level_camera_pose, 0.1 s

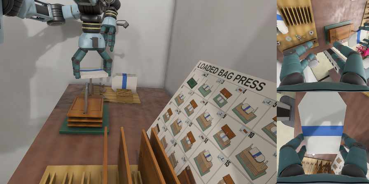R -147 142 700, 4 100 7, 89 -7 44, 89, tips 19 -53 131, 19 52 132, -19 52 132, -19 -53 132. L -143 68 989, -1 93 -38, -3 -38 -93, 50, tips 19 33 131, 19 -33 131, -19 -33 131, -19 33 131. Base. Camera 333, 3 27 96, 100 -10 0
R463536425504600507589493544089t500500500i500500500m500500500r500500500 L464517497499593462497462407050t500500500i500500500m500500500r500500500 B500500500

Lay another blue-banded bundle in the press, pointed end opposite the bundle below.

R461549424501600502597498525074t500503501i500493501m500494501r500507501 Lm500499500r500501500
